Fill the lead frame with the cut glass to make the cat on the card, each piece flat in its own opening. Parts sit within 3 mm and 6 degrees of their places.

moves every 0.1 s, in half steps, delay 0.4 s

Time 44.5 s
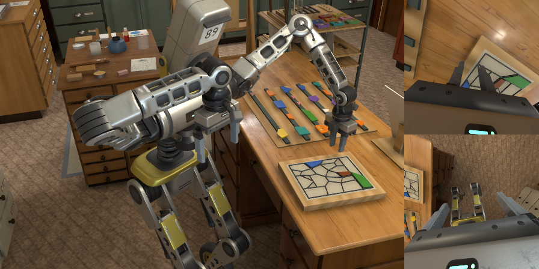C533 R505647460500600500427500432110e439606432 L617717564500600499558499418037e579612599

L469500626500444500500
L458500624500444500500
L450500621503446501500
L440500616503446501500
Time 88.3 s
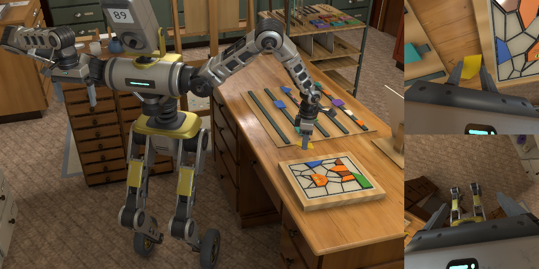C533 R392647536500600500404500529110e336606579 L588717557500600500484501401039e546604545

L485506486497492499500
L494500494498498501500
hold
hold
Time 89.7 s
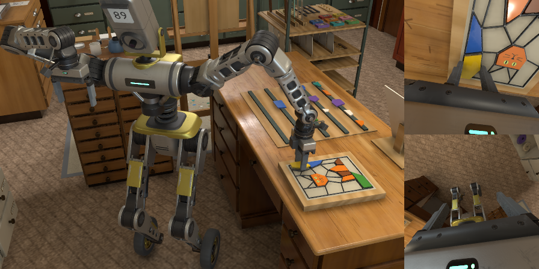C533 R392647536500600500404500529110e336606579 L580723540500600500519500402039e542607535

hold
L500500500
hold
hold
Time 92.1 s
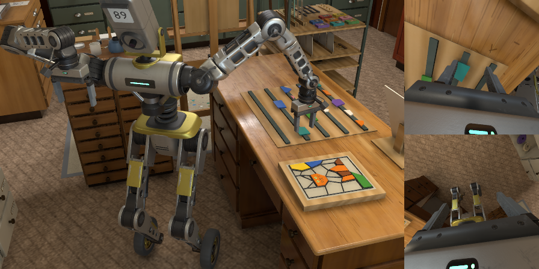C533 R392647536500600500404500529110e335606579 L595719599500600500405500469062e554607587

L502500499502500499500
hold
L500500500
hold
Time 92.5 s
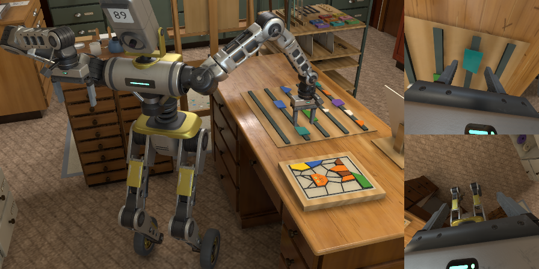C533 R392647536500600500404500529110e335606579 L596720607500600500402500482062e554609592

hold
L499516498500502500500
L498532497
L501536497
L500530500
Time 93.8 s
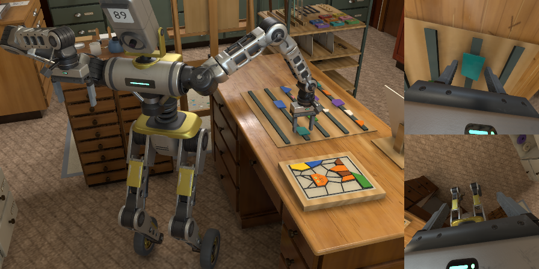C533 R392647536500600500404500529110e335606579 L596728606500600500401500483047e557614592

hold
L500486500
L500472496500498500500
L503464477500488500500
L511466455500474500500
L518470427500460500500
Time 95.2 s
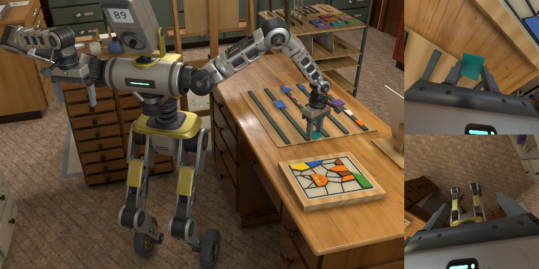C533 R392647536500600500404500529110e336606579 L603717576500600500426500433045e556609563

L527500383500442500500
L526502381500442500500
L525504384499444498500
L522510395497450499500
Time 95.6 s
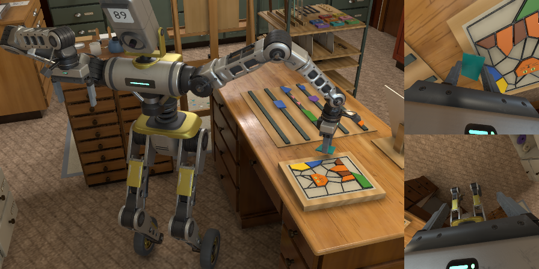C533 R392647536500600500404500529110e335606579 L609717550500600501461501408045e555615547

L520516407497460499500
L516516433499476498500
L510512457499486498500
L504506479
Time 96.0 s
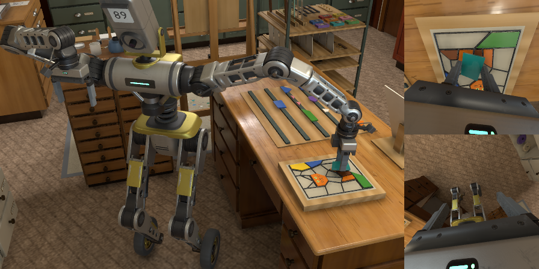C533 R392647536500600500404500529110e335606579 L615718525500600501502501400045e555627537

hold
hold
hold
hold
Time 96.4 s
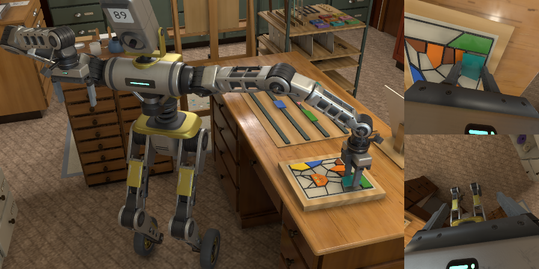C533 R392647536500600500404500529110e335606579 L618721512500600500519500402045e557635535

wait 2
L501504497
L501510497
L500512500
L500510500
hold
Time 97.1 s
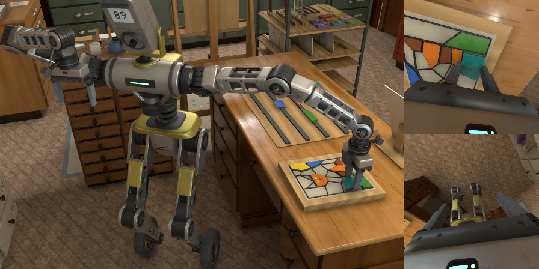C533 R392647536500600500404500529110e336606579 L618721512500600500519500402045e557635536

L500502500500500500510
L500502500500500500505
hold
hold
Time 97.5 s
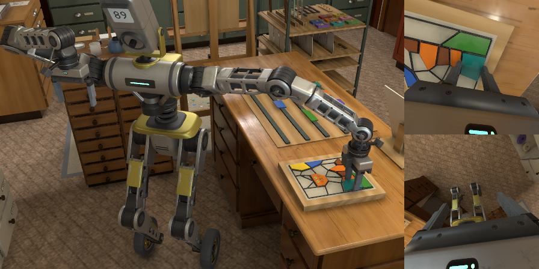C533 R392647536500600500404500529110e336606579 L618723512500600500519500402045e557637536

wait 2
L500486500
L500472500500504500500
L500472500500518500500
L502480503501536502500
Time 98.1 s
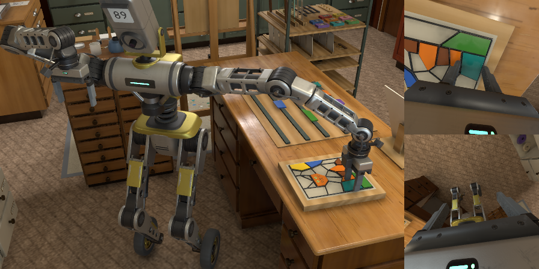C533 R392647536500600500404500529110e335606579 L618724512500600500519500402050e558637536

L503486505501558502500e500494504
L504490507500576500500
L502494508500582500500
L505498509500584500500
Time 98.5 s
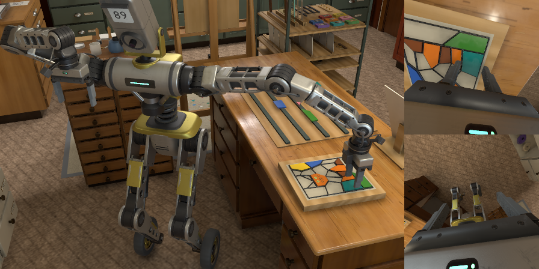C533 R392647536500600500404500529110e335606579 L618719512500600500509500400050e557634536

L505500509500584500500
L505500509500584500500
L503500510500584500500
L504500507501584502500
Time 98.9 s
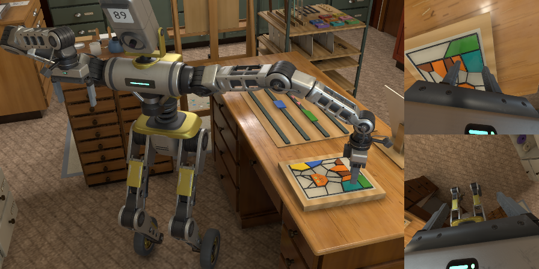C533 R392647536500600500404500529110e335606579 L619717513500600500455500411050e558632539

L504500507501584502500e505504509
L505502509500584500500
L503500510500586500500
L502500508500582500500
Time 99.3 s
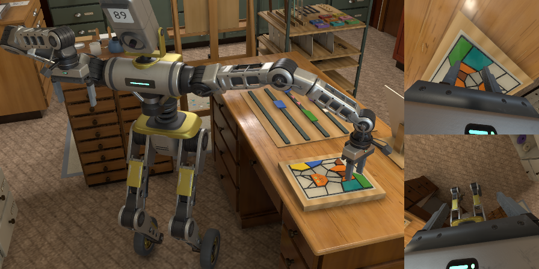C533 R392647536500600500404500529110e335606579 L620717515500600500411500455050e560632542

L504500507500570500500
L504500507500556500500
L503500505500536500500
L502500503501518502500
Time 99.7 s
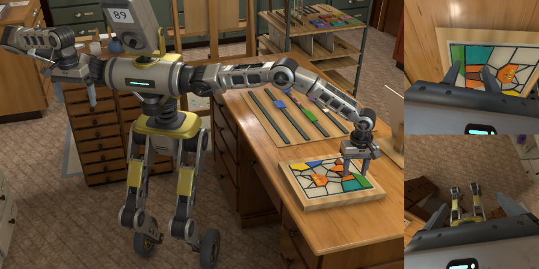C533 R392647536500600500404500529110e336606579 L620717517500600500401500517050e561632545

L501500502501508502500
L500500500500502500500
hold
hold
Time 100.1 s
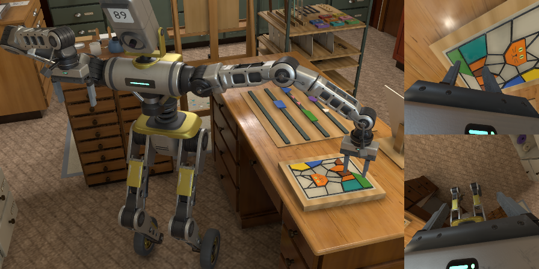C533 R392647536500600500404500529110e335606579 L621717518500600500414500550050e562632547

B499500501
B494500507
B483500519
L502500503 B470499533
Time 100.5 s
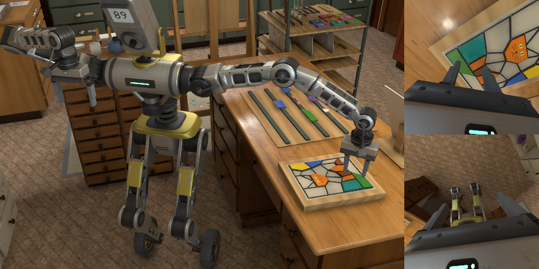C533 R392647536500600500404500529110e335606579 L621717518500600500415500552050e562632547

B458498546
R502498503 L500500504 B449497556
L500500504 B443497563
B438497568
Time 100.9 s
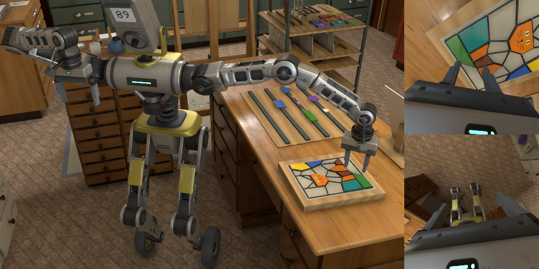C533 R397647539500600500403500524110e339606579 L627717534500600501412500547050e567632559

R500500500 B436496571
R500500500 B436495571
B439496568
B445497562
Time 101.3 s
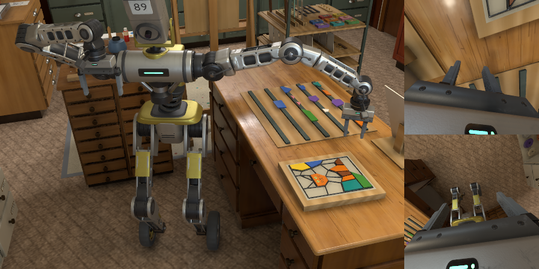C533 R415647555500600500400500506110e350606583 L642717593500600500405500530050e577632607

B453497554
B462498543
L500498496 B473499530
B485500517
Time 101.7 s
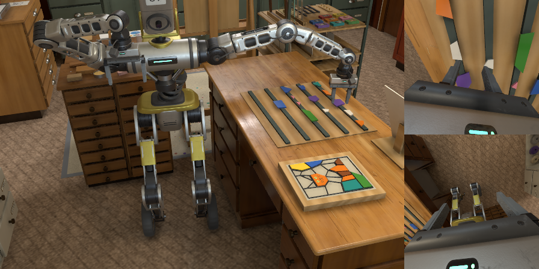C533 R431647576500600500401500485110e361606590 L645717660500600500400500510050e579632660

B496500510
R498502497 L500500496 B501500518
B501500534
L499502503 B500500546
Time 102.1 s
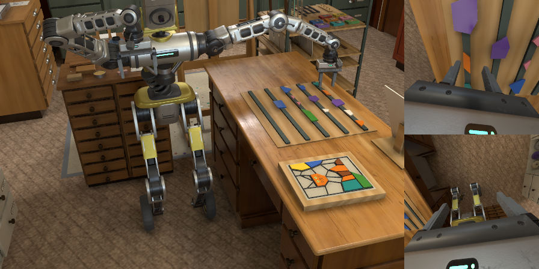C533 R436647588500600500403500475110e366606594 L641717692500600500400500500050e576632685

R502498503 L500502504 B499500545
B499500533
hold
R497500499 L500498496
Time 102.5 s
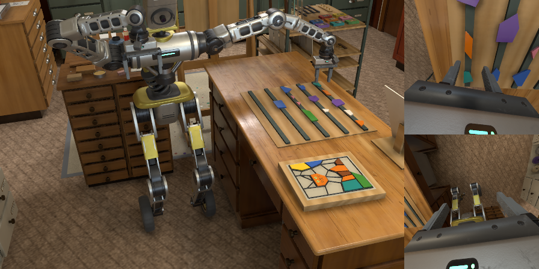C533 R444647586500600500406500467110e373606587 L638717708500600500400500491050e574632696

hold
L500500500
hold
hold
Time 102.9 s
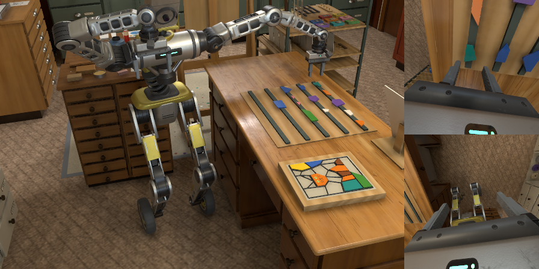C533 R449647586500600500408500461110e378606583 L636717719500600500401500485050e572632703

hold
L499508503
L499514503
L499514503
L499508503
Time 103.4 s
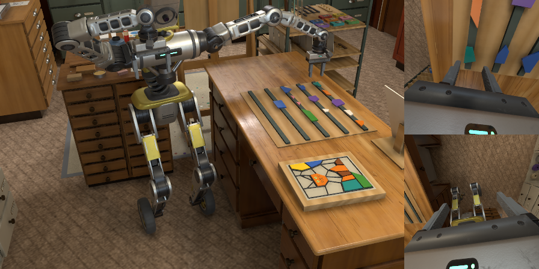C533 R448647586500600500408500461110e378606583 L636717719500600500401500485050e572632703

L499504503
hold
hold
hold
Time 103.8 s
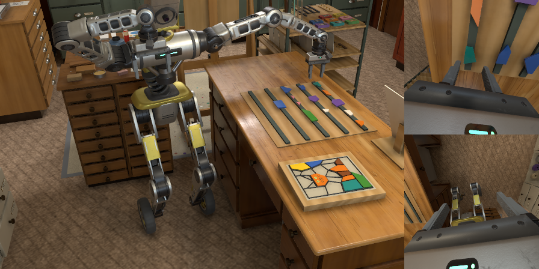C533 R448647586500600500408500461110e378606583 L636720720500600500401500485050e573634704

hold
L503518498500496500500
L507534496500492500500
L505538497500492500500
L504530500
L502518499
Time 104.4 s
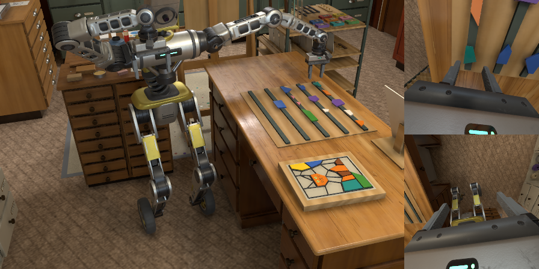C533 R448647586500600500408500461110e378606583 L636721720500600500401500484050e573636704

L500508500
L500502500
hold
hold
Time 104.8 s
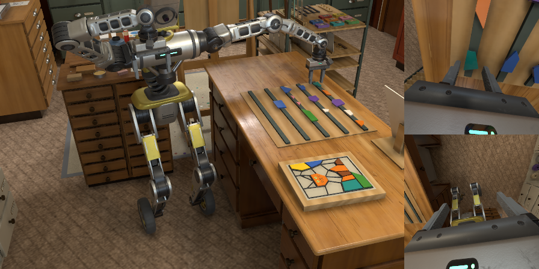C533 R448647586500600500408500461110e378606583 L637728720500600500402500481050e574642705

L500500500500500500479
hold
hold
hold
hold
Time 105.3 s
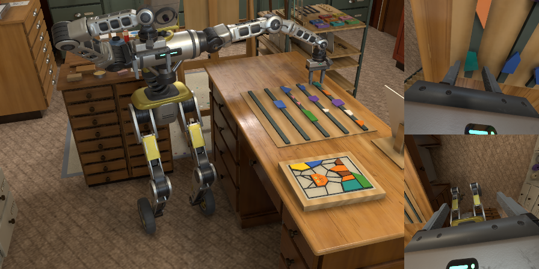C533 R448647586500600500408500461110e378606583 L637728720500600500402500481050e574642705

hold
L500484500
L498470497500498500500
L491462477500488500500
L483464454500476500500
L475468429500462500500
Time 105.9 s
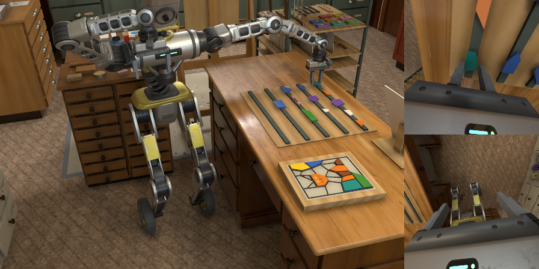C533 R449647586500600500408500461110e378606583 L637727720500600500402500481032e573641705

L467474411500452500500
L463484397500446500500
L460494387500444500500e489450425
L458500383498444501500e489460416
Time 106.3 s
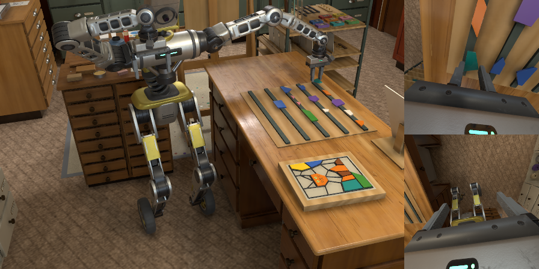C533 R448647586500600500408500461110e378606583 L634719710500600500407500464032e572628700

L458500383498446501500
L459498385500446500500
L459500385500444500500
L459500385500444500500e479486431
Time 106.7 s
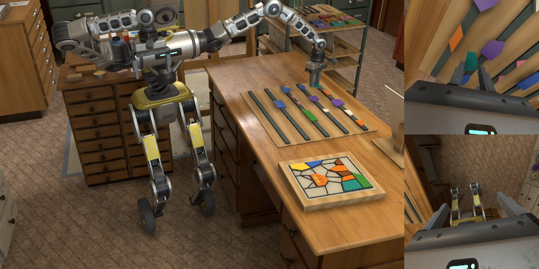C533 R448647586500600500408500461110e378606583 L626717686500600500429500430032e570616684

L457500386498446501500e481488451
L459500385497446499500e483492459
L459500385500444500500e483496459
L459498385500444500500e484502456
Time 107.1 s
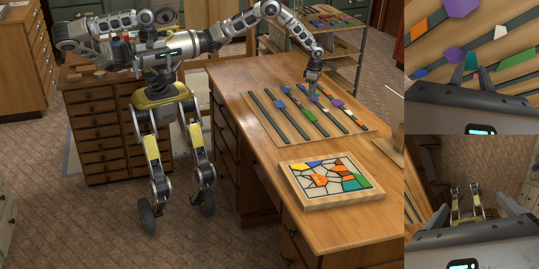C533 R448647586500600500408500461110e378606583 L617717661500600501463501407032e565612666

L461498389500446500500e486506460
L464500398500454500500e493510472
L469500411499462498500e499512482
L478500434497474499500e501512490
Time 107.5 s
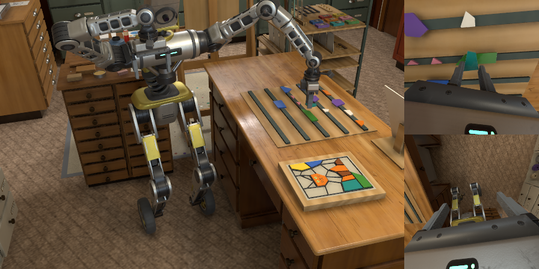C533 R448647586500600500408500461110e378606583 L608717636500600500503500400032e562611657

L485500458498486501500e503510494
L492498479e503506498
hold
hold
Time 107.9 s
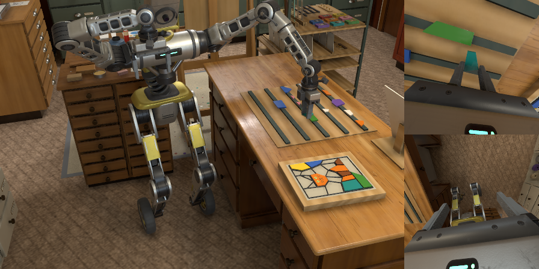C533 R448647586500600500408500462110e378606583 L601717617500600500531500405032e561614651

hold
B503500498
B513500494
B527500488
B541499482
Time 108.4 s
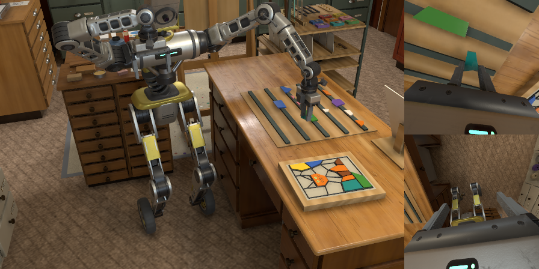C533 R448647586500600500408500461110e378606583 L600717614500600500533500406032e561614651

B551499477
B557499473
L499502498 B560499472
B559498473
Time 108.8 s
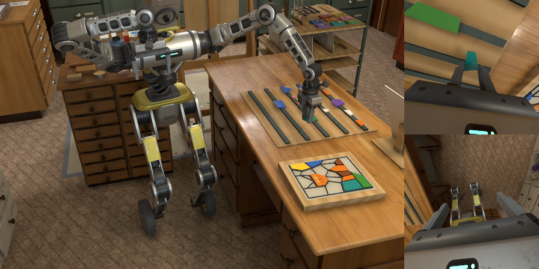C533 R449647580500600500407500464110e379606576 L602717604500600500530500405032e564614638

B555498475
B547499478
B536500483
L502498503 B523500489
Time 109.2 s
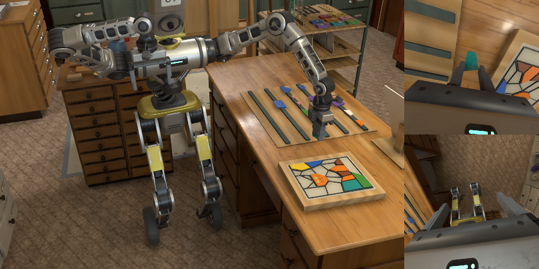C533 R451647556500600500404500471110e380606558 L605717568500600500523500403032e570614604

hold
hold
hold
hold
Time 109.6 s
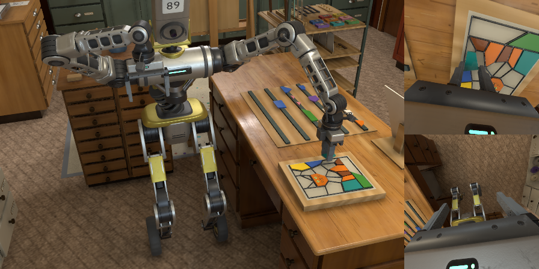C533 R450647538500600500403500477110e380606546 L605718540500600500517500401032e572614582

hold
hold
hold
L500510500
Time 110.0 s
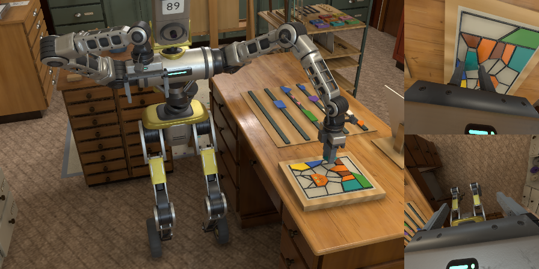C533 R450647538500600500403500478110e380606546 L605717540500600500516500401032e572614582

L497520499e509514499
L497520499e511514503
L499514498e509510504
Le507506505
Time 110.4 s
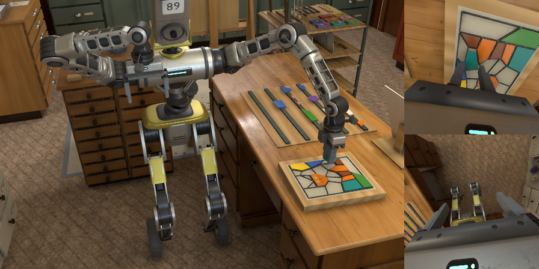C533 R450647537500600500403500478110e380606546 L605718539500600500516500401032e572615582

hold
L500500500
hold
hold
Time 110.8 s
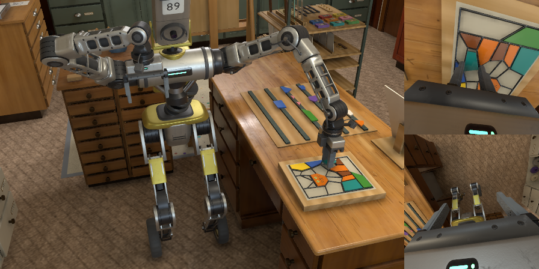C533 R450647537500600500403500478110e380606546 L604721539500600500516500401032e574617583

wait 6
L498504501e507504505
L498510501500502500500e511508507
L500512500e510510506
L502510499e507510505
Le507506508
L500502500500500500510
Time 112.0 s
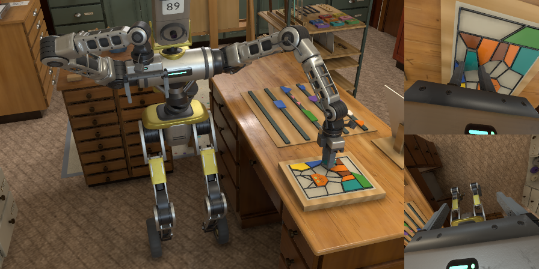C533 R450647537500600500403500478110e380606546 L604722539500600500516500401032e576618584

L500500500500500500506
hold
hold
hold
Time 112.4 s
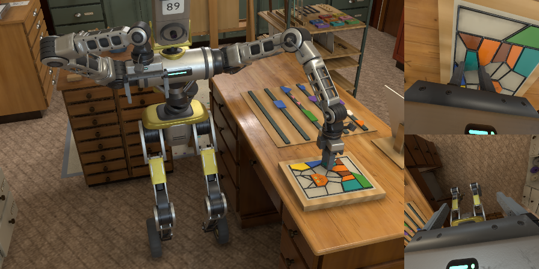C533 R450647537500600500403500478110e380606546 L604724539500600500515500401035e577620585

hold
L500486500e506494515
L500474504500498500500e512490528
L507472524500492500500e518486543
L514480548500484500497e518482552
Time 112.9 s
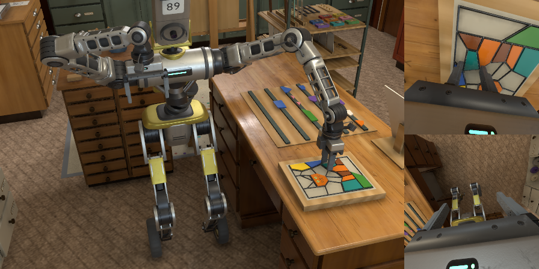C533 R450647537500600500403500478110e380606546 L604724539500600500515500401038e577620585

L521486576500474500500e515474561
L526490596500466500500
L530494612500464500500
L531498621500464500500
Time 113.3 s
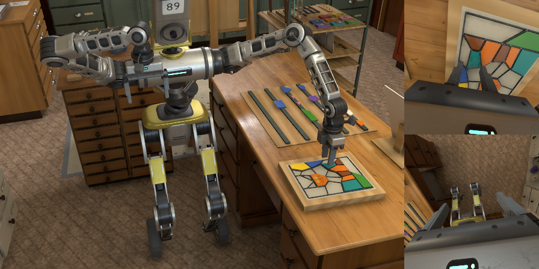C533 R450647537500600500403500478110e380606546 L606718544500600500522500402037e580617593

L533500624502464499500
L533500624503464501500
L533500624503464501500
L533502624500462500500
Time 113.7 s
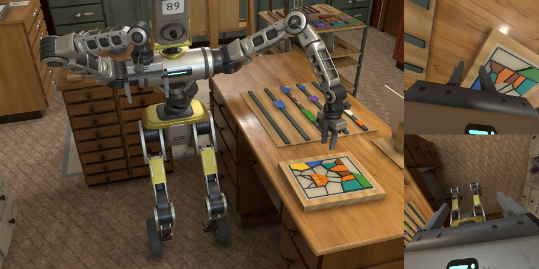C533 R450647537500600500403500478110e380606546 L612717568500600499546499411035e582610609

L535500623500462500500
L535500623502464499500
L535500623502464499500
L533500624502464499500
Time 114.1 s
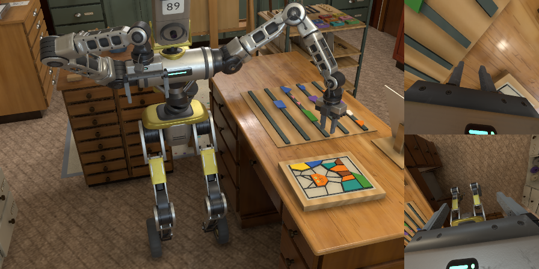C533 R450647537500600500403500478110e380606546 L618717595500600499569499427035e581607624

L534500626503464501500
L534500626503464501500
L533500624500462500500
L533500624500462500500
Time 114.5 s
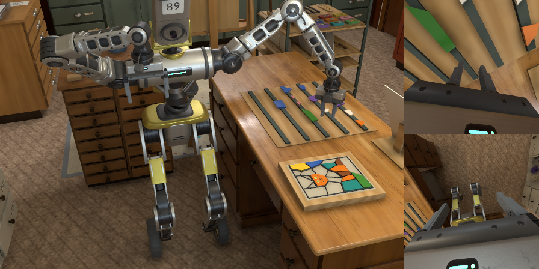C533 R450647537500600500403500478110e380606546 L625717622500600499586499449035e580608636

L533500624502464499500
L532500623502464499500
L532502623502464499500
L532504623501464502500
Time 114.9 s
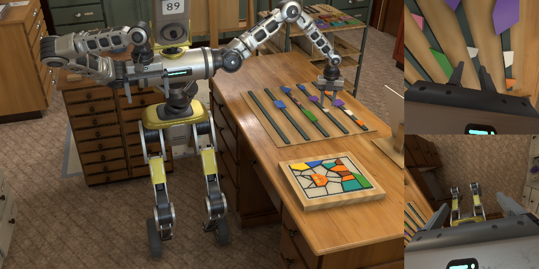C533 R450647537500600500403500478110e380606546 L632717649500600499597500475035e580613646

L528508608501470502500e514574531
L524510590502478499500
L519510568502484499500
L515508549502490499500e498558524
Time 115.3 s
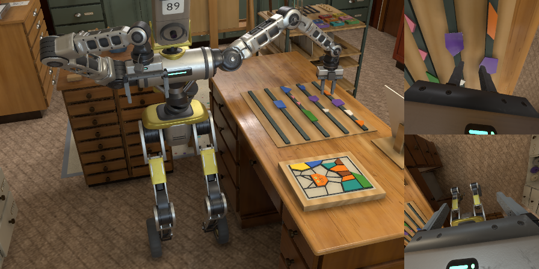C533 R450647537500600500403500478110e380606546 L639718676500600499600500502035e583624653

L508506530
hold
hold
hold
